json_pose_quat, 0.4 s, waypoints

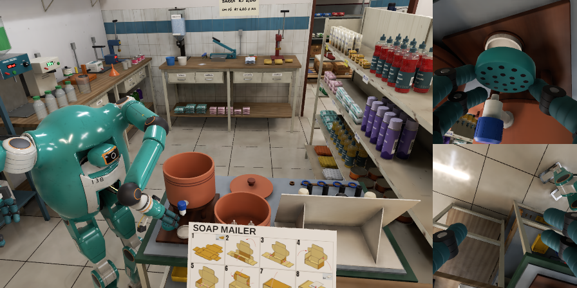R 292 -394 1110, 0 0 -100, -80 60 0, 72, tips 0 -46 146, 12 45 147, -12 43 147. L 487 12 936, 4 55 -84, -99 -8 -10, 43, tips 0 31 145, 12 -34 147, -12 -24 145. Base. Camera 1123 -500 1666, -55 69 -47, 80 60 -4
{"right": {"position": [0.292, -0.394, 1.110], "rotation": [0.000, -0.448, 0.894, 0.002], "gripper": 0.072, "thumb": [0.000, -0.046, 0.146], "index": [0.012, 0.045, 0.147], "middle": [-0.012, 0.043, 0.147]}, "left": {"position": [0.487, 0.012, 0.936], "rotation": [0.227, -0.712, 0.641, 0.175], "gripper": 0.043, "thumb": [0.000, 0.031, 0.145], "index": [0.012, -0.034, 0.147], "middle": [-0.012, -0.024, 0.145]}, "base": [0.000, 0.000, 0.000]}

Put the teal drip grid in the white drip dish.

{"right": {"thumb": [0.000, -0.045, 0.146], "index": [0.012, 0.044, 0.147], "middle": [-0.012, 0.044, 0.147]}, "left": {"position": [0.489, 0.040, 0.897], "rotation": [0.233, -0.702, 0.650, 0.173], "gripper": 0.029, "thumb": [0.000, 0.024, 0.143], "index": [0.012, -0.023, 0.145]}}
